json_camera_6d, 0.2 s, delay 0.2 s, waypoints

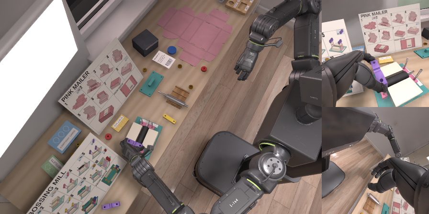R 338 -135 938, -2 38 92, -42 84 -35, 22, tips 13 22 105, 20 57 106, 5 57 105, -8 34 56, -18 33 50. L -121 171 1044, 18 -12 98, 92 36 -13, 71, tips 13 2 105, 20 -82 105, 6 -82 105, -8 -36 47, -18 -35 43. Base. Camera 1178, 2 -38 -92
{"right": {"position": [0.338, -0.135, 0.938], "rotation": [0.908, 0.393, -0.145, -0.418, 0.838, -0.351], "gripper": 0.022, "thumb": [0.013, 0.022, 0.105], "index": [0.020, 0.057, 0.106], "middle": [0.005, 0.057, 0.105], "ring": [-0.008, 0.034, 0.056], "little": [-0.018, 0.033, 0.050]}, "left": {"position": [-0.121, 0.171, 1.044], "rotation": [0.341, -0.923, -0.177, 0.923, 0.365, -0.126], "gripper": 0.071, "thumb": [0.013, 0.002, 0.105], "index": [0.020, -0.082, 0.105], "middle": [0.006, -0.082, 0.105], "ring": [-0.008, -0.036, 0.047], "little": [-0.018, -0.035, 0.043]}, "base": [0.000, 0.000, 0.000]}

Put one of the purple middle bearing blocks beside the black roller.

{"right": {"position": [0.338, -0.135, 0.938], "rotation": [0.908, 0.393, -0.145, -0.418, 0.837, -0.352], "gripper": 0.023, "thumb": [0.013, 0.023, 0.105], "index": [0.020, 0.056, 0.106], "middle": [0.005, 0.057, 0.106], "ring": [-0.008, 0.034, 0.056], "little": [-0.018, 0.033, 0.050]}, "left": {"position": [-0.120, 0.172, 1.048], "rotation": [0.341, -0.928, -0.151, 0.923, 0.361, -0.135], "gripper": 0.057, "thumb": [0.014, -0.019, 0.106], "index": [0.019, -0.070, 0.107], "middle": [0.006, -0.071, 0.105], "ring": [-0.008, -0.036, 0.047], "little": [-0.018, -0.035, 0.043]}, "base": [0.000, 0.000, 0.001]}
